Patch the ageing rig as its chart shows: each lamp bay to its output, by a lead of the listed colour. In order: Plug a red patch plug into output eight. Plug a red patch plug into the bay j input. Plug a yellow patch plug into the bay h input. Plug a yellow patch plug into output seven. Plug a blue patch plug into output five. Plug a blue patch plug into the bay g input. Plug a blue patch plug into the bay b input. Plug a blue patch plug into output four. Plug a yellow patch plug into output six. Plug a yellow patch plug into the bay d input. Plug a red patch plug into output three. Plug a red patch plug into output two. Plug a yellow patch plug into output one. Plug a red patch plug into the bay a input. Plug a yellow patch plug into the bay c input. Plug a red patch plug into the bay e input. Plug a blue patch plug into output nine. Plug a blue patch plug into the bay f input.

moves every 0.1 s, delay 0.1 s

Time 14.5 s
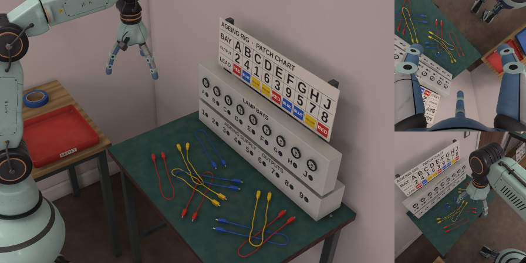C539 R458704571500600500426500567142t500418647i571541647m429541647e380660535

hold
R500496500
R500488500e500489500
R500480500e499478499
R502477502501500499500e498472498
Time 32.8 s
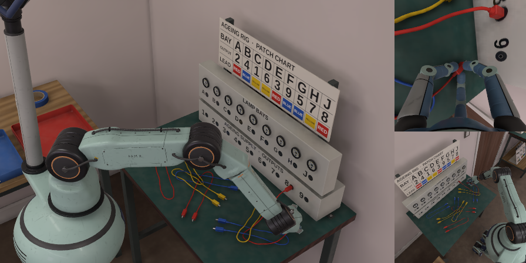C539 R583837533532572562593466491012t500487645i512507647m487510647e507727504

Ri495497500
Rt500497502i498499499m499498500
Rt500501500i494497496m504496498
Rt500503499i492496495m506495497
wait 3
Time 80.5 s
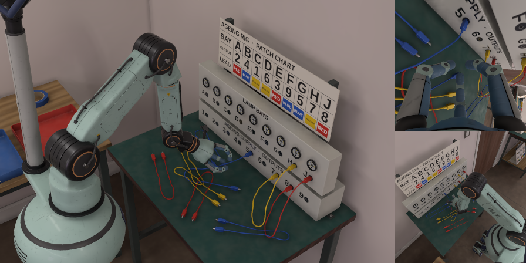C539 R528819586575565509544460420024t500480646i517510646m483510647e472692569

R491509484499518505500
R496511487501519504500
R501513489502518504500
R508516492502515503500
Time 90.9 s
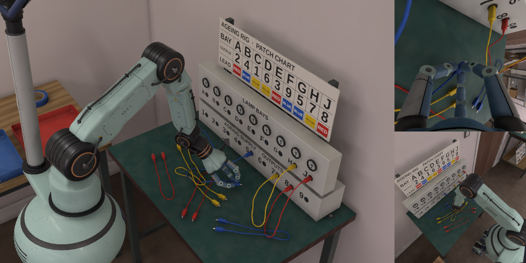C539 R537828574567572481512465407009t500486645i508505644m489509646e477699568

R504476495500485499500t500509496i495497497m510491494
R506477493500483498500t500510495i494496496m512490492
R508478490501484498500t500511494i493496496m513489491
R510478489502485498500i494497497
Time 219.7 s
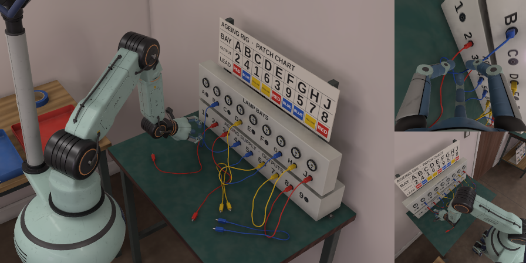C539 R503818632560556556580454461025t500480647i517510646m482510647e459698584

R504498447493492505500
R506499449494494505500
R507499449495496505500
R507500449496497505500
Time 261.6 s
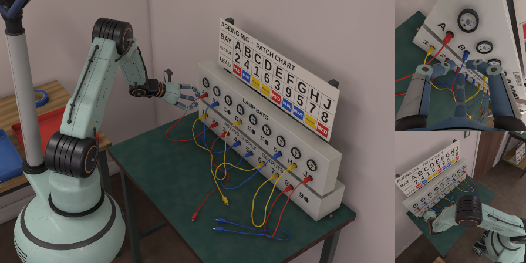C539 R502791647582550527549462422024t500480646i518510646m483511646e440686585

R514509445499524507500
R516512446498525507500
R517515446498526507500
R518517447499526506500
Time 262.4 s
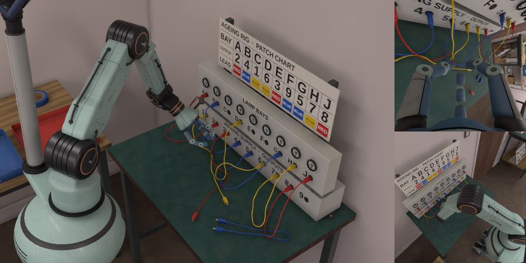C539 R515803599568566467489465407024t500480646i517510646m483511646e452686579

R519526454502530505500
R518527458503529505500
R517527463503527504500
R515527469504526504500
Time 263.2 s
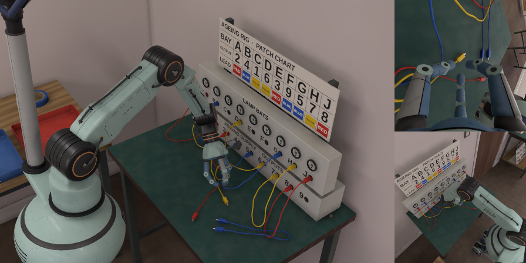C539 R526827568522576439431467435024t500480646i517510646m483511646e477705573

R500501499501501500500
hold
hold
R502510493
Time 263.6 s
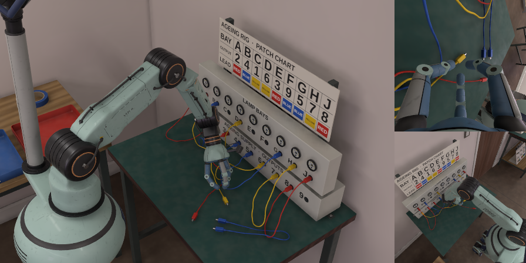C539 R526828567521577439430468436024t500480646i517510646m483511646e479706572

R503520485500501500500
R503520483
R504514485
R503510490
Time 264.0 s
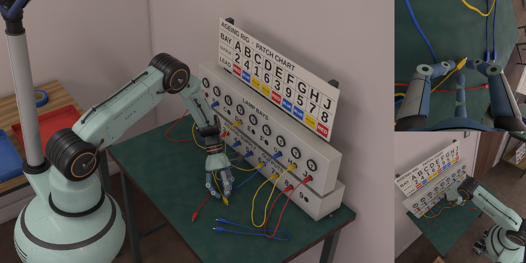C539 R527835561520577439430468437024t500480646i517510646m483511646e482710571

R502508495
R501507497t500498501
R500507497t500501502i497498501m502497501
hold
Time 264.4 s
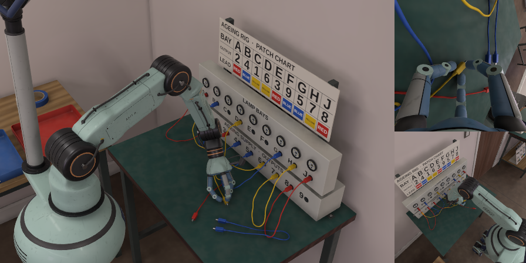C539 R528837560521577440430469436022t500483644i517510646m484512646e483712570

Rt500501502i496497500m502496501
Rt500502501i495497499m503495500
Ri495497500m503495500
Rt500497502i495497500m499497500
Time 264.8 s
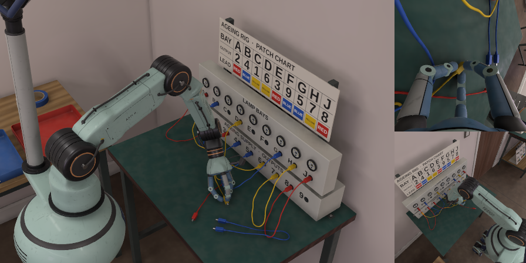C539 R529837560521577440430469436013t500486645i512507647m488510647e483712570

Ri498499500
Rt500501500i496498497m504495497
Rt500503499i493496495m507493496
hold
Rt500504499i492496496m507493496
Ri491496496m508493496
Rt500505498i490495495m509493494
Rt500506498m510492494
R499503497
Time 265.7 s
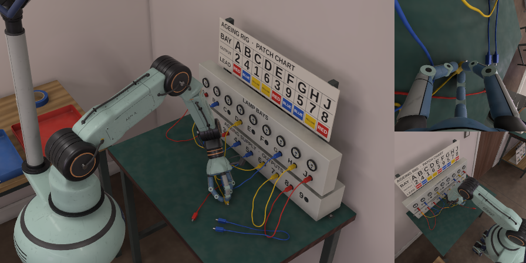C539 R528837560521577439430469436010t500486645i511505646m489508646e483712570

R499499497
R499495497
R499490498t500507497i493497497
R500485500t500506497i500499500m508493495
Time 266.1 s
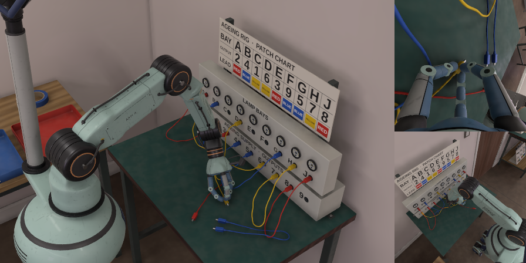C539 R528836559520577439430468436006t500486646i506503644m490508646e483711570

R500483500t500505497i504502502m505493496
R500489500
Rm505492496
Rt500505498i496498498
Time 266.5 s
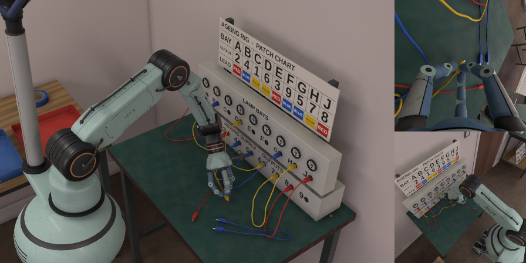C539 R528830559520577439430468436007t500486645i507504644m490508646e482706568

R500500500t500503499i498500499m501494498
R500501500i499500500
R500506500t500505498m503494498
R500513500t500504498m503495498
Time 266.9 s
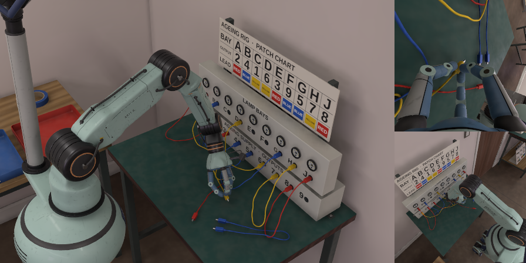C539 R528830559520577439430468436007t500485646i506503644m489508646e482706568

R500515500
R500514500
R500508500
hold
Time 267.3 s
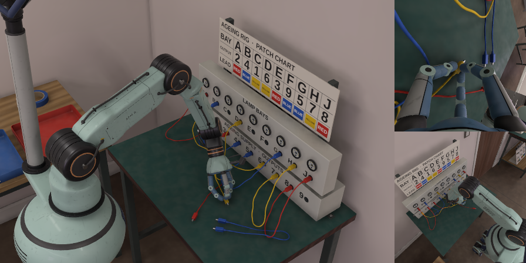C539 R528835559520577439430468437008t500485646i506504644m489508646e483711570

hold
Rt500505498i499499499m504494497
Rt500504498m503495498
Rt500501500i499500500m501499500
Rt500499500i501501500m499501500
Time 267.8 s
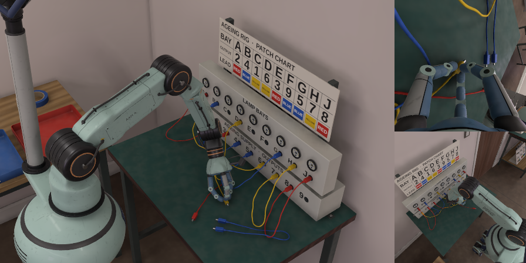C539 R528836559520577439430468436008t500485645i506504644m489508646e483711570

Rt500496500i503502501m497502500
Rt500495500i505503501m496502500
Ri504502500
Rt500499500i507504501m496501500
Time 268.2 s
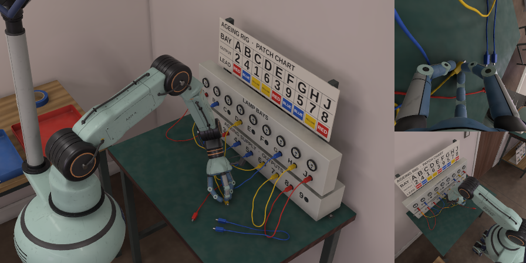C539 R528836559520577439430468436016t500481646i509506645m486510647e483711570

hold
hold
hold
R499499501
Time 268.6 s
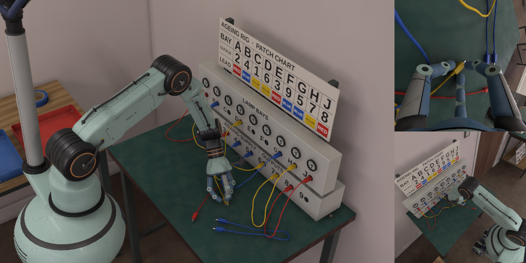C539 R528836559520577439430468436022t500481646i515509646m483511646e483711570

R498490504
R497480508i501500500
R496476510t500499501
R496478510i502501501
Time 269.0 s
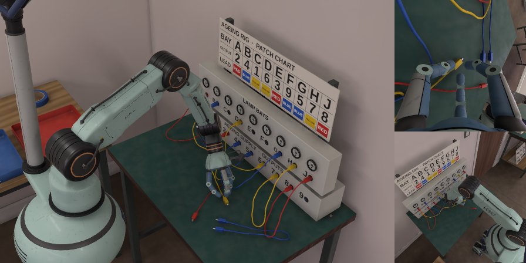C539 R527830561520577439430468436023t500480646i516509646m483511647e481708570

R498486506
hold
hold
hold
R498493507500499500500
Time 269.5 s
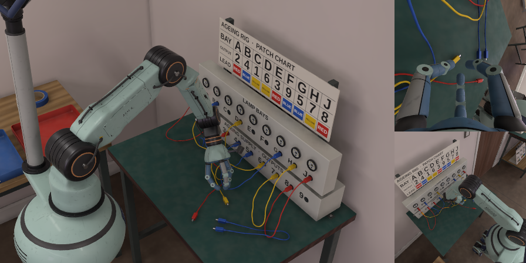C539 R527825564520577439430468436025t500479647i517510647m483511647e479703570

R497489513
R499502510500499500500
R502518503
R503516499
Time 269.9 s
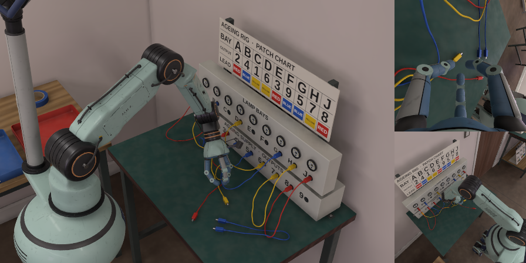C539 R526824567521577439431468435025t500479647i517510647m483511646e478703571

hold
R500500500500500500500
hold
R500502499
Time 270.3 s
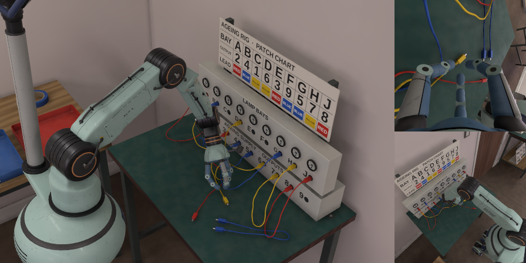C539 R527828567521577439431468436025t500479647i517510647m483511647e479706572

R501510492500501500500
R502519485500502500500
R503519483
R504514485
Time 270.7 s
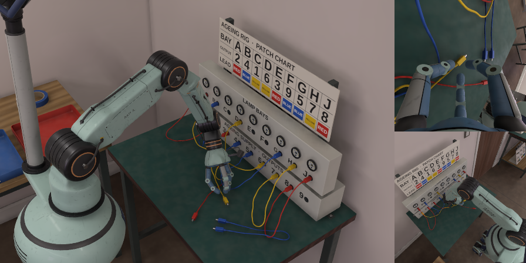C539 R527832564520577439430468437025t500479647i517510647m483511647e481709571

R503510490
R502508495
R500507497
R500507497t500502501i495497500m503497500
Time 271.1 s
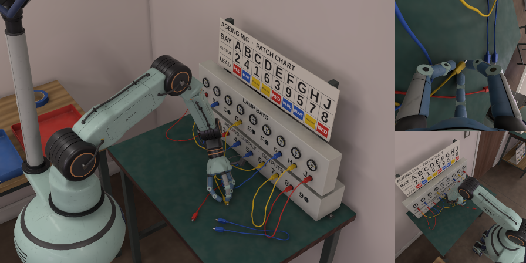C539 R528836560520577439429468437023t500482645i517510647m483511646e483712570

R499507497
Rt500501502i495497500
Rt500501502i495497500m502496501
Rt500502502i495497500m502496501
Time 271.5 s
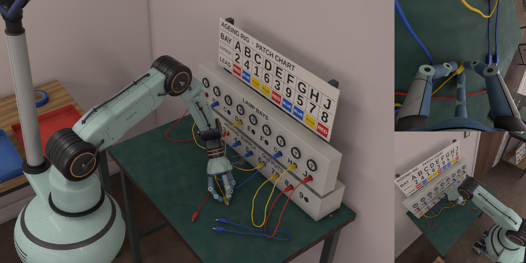C539 R529837560521577440429469436015t500485645i513507647m487510646e483712570

Rt500497501i495497499m499498500
Rt500499501i498499499m501497499
Rt500503499i494497496m505495497
Rt500505498i492496495m507494496
hold
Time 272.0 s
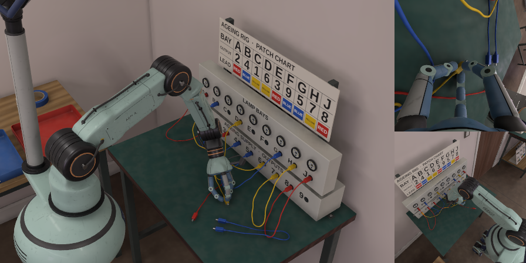C539 R529837560521577439429469436011t500486645i511505647m488508647e483712570

hold
hold
R499503496
R498500496
R499495497i491496496m507495496
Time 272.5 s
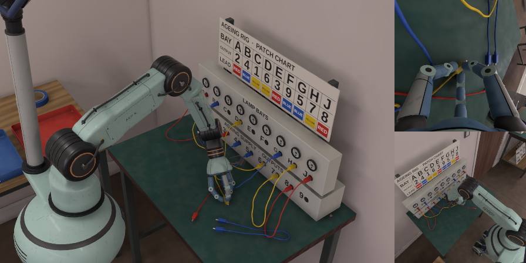C539 R528837560521577439429468437010t500486645i511505646m488508646e483712570

R500490498t500506497i493497497m509494495
R500484500t500507497i497499499
R500483501t500505498m505494497
R500489500
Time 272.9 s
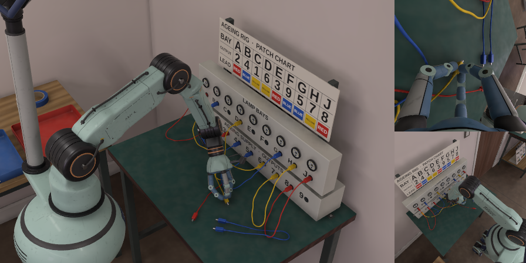C539 R528832559520577439430468437005t500486645i504502643m490508646e482708569

Ri499499499m505493497
R500500500m505493497
hold
hold
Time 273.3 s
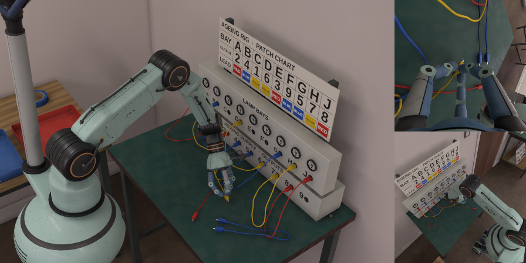C539 R528830559520577439430468437005t500486646i504502643m490508646e482706568

hold
Ri500500501m505493496
R500498500t500507497i498499500m506492495
R499489500499497499500t500511495i494496496m511489492
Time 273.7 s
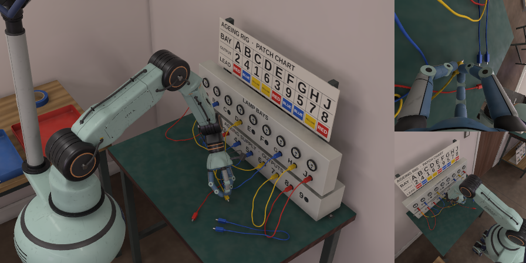C539 R528830559520577439430468437005t500486646i504502643m490508646e482706568

R498479501497494499500t500512494i492496495m511488492
R497478505495488498500i493496495
R495481511494481497500m512488492
R492482517493476497500
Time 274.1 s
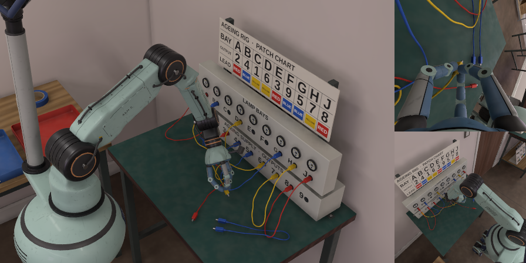C539 R528822560527574438436466431004t500486646i503501643m490507646e478700569

R490482522492473497500i495497497
R488482527493471496500
R487483531494470496500
R487484533495470496500
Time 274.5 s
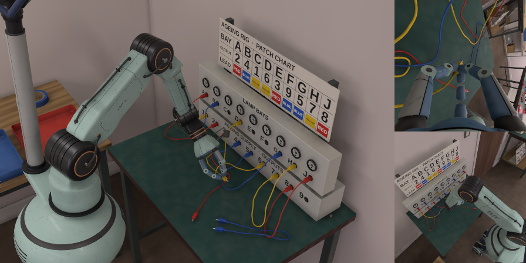C539 R525814570554566448465461415004t500486646i503501643m490507646e468693574

R488485536496470496500
R488486539497470497500t500512494m511487491
R488486541498470497500t500514493i493496496m513486490
R489486544500470496500t500515492i492495494m515485488
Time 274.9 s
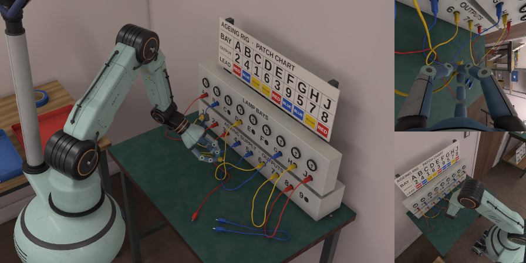C539 R520807587576560474504456410003t500486646i503501643m490507646e458687576

R490487546502469496500t500517490i490494492m517484486
R492488549503469496500
R495489549503471496500i491494493
R501491546504473495500i491494494m517483486
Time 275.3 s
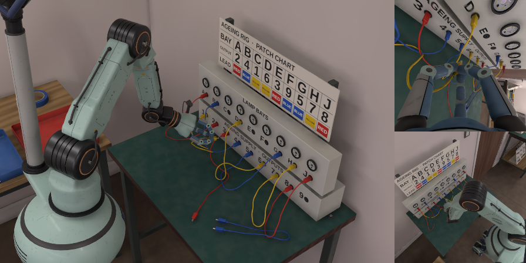C539 R516801608583555512541456420002t500487645i502500642m490507646e454683576

R508493541504476495500
R517496533503482497500
R524498526503488498500
R525499519502494499500
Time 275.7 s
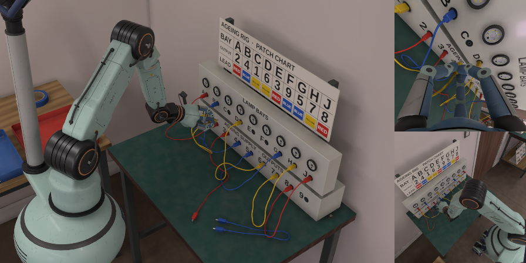C539 R519798627577549542563455437002t500487645i502500642m490507646e457685575

R521500513
R512500506t499517490i492495494
Rt499512493i499499499m511486491
hold
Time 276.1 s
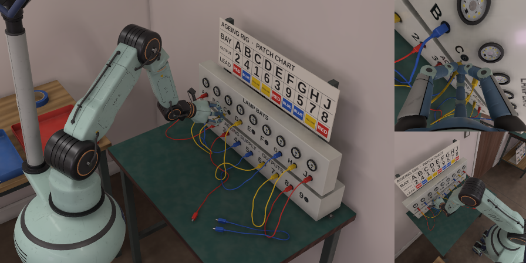C539 R527798634575547547566456440002t500487645i502500642m490507646e461688575

Rt499513493
Rt499513493
hold
R502499502
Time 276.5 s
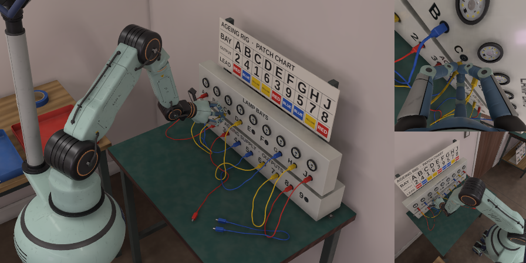C539 R527798634575547547566456439003t500486645i502501643m490507646e461688575

R504498503t499514493i499499500m511485491
R505499503
R504500502
R504500502
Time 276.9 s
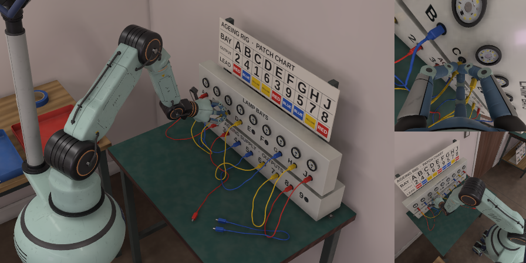C539 R529797635575547547566456439003t500487645i503501643m489507646e462688574

R504500503
R505500504t499514492i498499499m512484489
R506501504t499516491i496497498m514483488
R506501504t499517490i494496496m516482486
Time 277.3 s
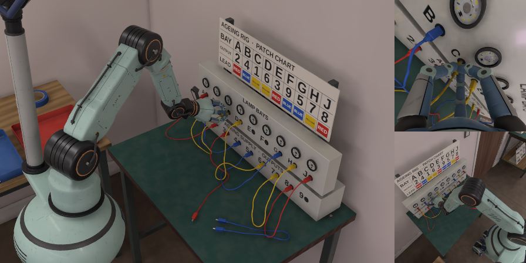C539 R530797635574548547566456439003t500487645i502501643m489507646e462688574

R506501504t499517490m517482485
R507501505t499517490i494496496m517482486
Rt499517490
R507502505
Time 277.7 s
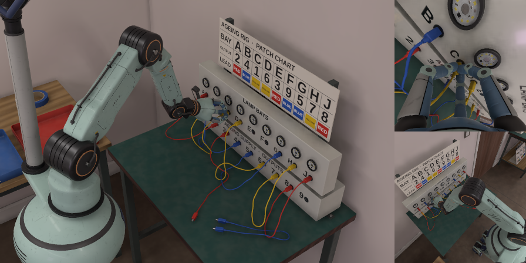C539 R530797636574548547566456439003t500487645i502500643m489507646e462689574

R506502504
R505502503
Rt499517490i495497497
R502501501
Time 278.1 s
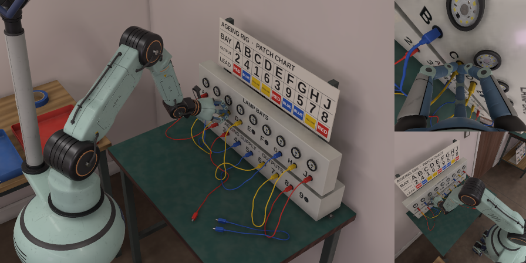C539 R531797636575548547566456439003t500487645i502500642m489506646e463689575

R499501498
R500501499
R502500501
hold
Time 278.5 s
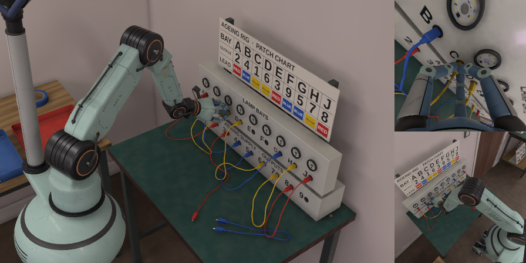C539 R531797636575547547566456439003t500486645i502500643m489507646e463689575

hold
Rt499509496i498499499m509491494
Rt500501500i499500500m501500500
Rt500498500i502501500m498501500
Rt500496500i504502500m497501500
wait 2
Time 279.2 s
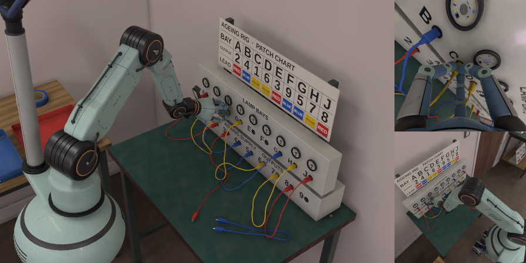C539 R531797636575547547566456439008t500483645i503501642m487508646e463689575

Ri505503501m499501500
Rt500501500i507505502m499501500
R499500500i507505502m499501500
R498500499i507505502
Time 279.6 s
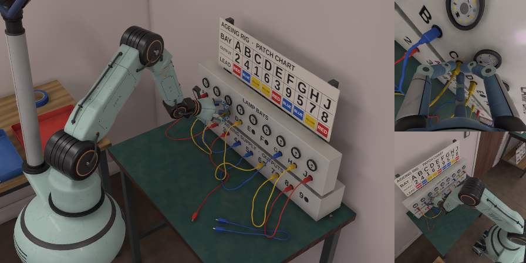C539 R531797636575547547566456439013t500482646i508504643m485509646e463689575

R498500499i507504502
Ri505503502
hold
hold
R490494492t500499500i504502501m498501500
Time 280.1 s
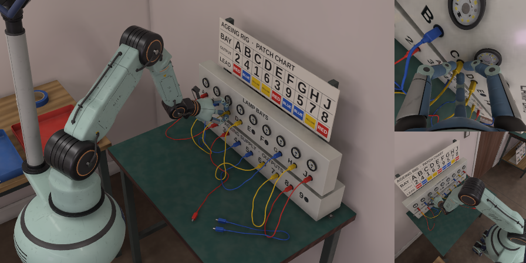C539 R530797636575547547566456439018t500483646i514508645m485509646e462689575

R479488485500501500500
R476484480502507502500t500498500i501501500
R479484477504515504500t500498501i500500501
R481489469504521505500i500500501
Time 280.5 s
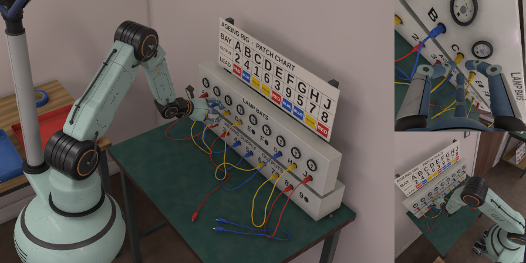C539 R523792630576547544564457436022t500482646i517510646m483510646e458683572

R481494460503526507500t500499501
R483502453502530508500
R485508448501532508500i501501500
R488513449500532507500m499500501
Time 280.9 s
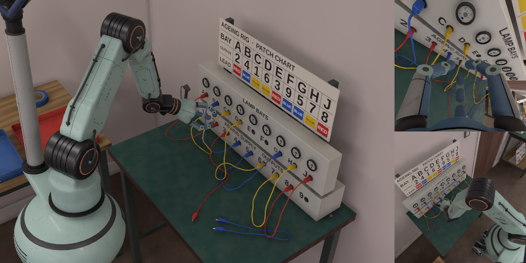C539 R515790613583553518540467415024t500480647i517510647m483510646e450676571

R490516450500533507500
R491518454501533507500
R493520456501533506500
R494521458500533506500
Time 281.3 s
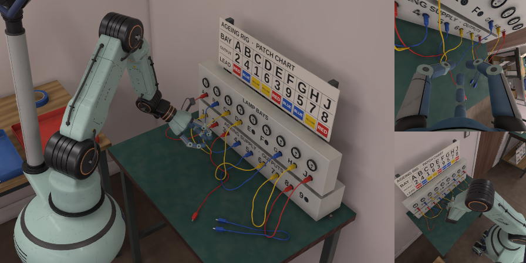C539 R510796591577561481500470404025t500480647i518510647m482510647e449677572

R496521462501532506500
R496522464502532505500
R497522466502533505500
R498522469502532505500
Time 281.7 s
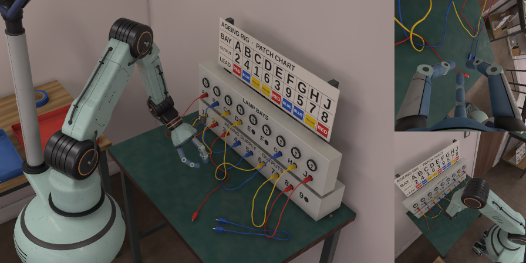C539 R507806572554567450457471415025t500480647i518510647m482510647e457683574

R499522471503532504500
R499523474503532504500
R500522477503531504500
R500521480504529504500
